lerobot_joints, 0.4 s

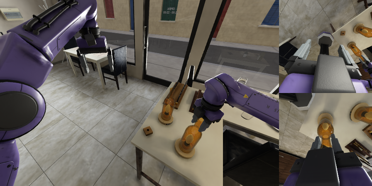R joints 145 83 53 128 61 126 84, 373 -325 245, 0 0 -100, 99 10 0, 38. L joints 136 -8 27 28 39 -139 74, 578 90 455, 0 0 -100, 0 -100 0, 94. Torso joints 789. Base. Camera 135 -14 657, 77 -12 -62, -16 -99 0
{"right_j1.pos": 145.4, "right_j2.pos": 83.0, "right_j3.pos": 53.2, "right_j4.pos": 127.5, "right_j5.pos": 61.3, "right_j6.pos": 126.1, "right_j7.pos": 83.6, "right_grip.pos": 41, "left_j1.pos": 135.8, "left_j2.pos": -8.1, "left_j3.pos": 27.1, "left_j4.pos": 27.6, "left_j5.pos": 39.5, "left_j6.pos": -139.3, "left_j7.pos": 74.0, "left_grip.pos": 100, "t1.pos": 788.7, "forward.pos": 0.0, "left.pos": 0.0, "turn_left.pos": 0.0}

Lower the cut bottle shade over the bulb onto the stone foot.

{"right_j1.pos": 147.6, "right_j2.pos": 81.1, "right_j3.pos": 54.6, "right_j4.pos": 125.6, "right_j5.pos": 62.3, "right_j6.pos": 129.5, "right_j7.pos": 81.6, "right_grip.pos": 100, "left_j1.pos": 135.9, "left_j2.pos": -8.0, "left_j3.pos": 27.1, "left_j4.pos": 27.8, "left_j5.pos": 39.4, "left_j6.pos": -139.2, "left_j7.pos": 73.9, "left_grip.pos": 100, "t1.pos": 788.7, "forward.pos": 0.0, "left.pos": 0.0, "turn_left.pos": 0.0}
